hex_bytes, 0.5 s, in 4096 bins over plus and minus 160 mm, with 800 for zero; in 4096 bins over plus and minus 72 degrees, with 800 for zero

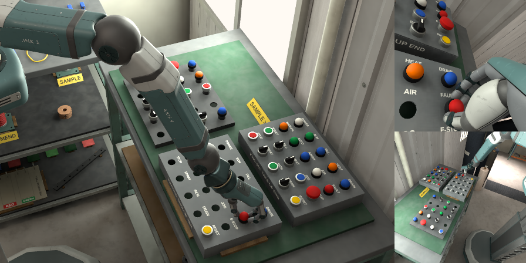R 150 1194 850, 0 100 0, 98 0 -22, 22, tips 15 26 124, 21 63 125, 4 63 125. Camera 1276, 2 72 69, 100 -2 0

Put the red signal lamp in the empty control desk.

7FE80583C800800800EE1807800808800800800800800800
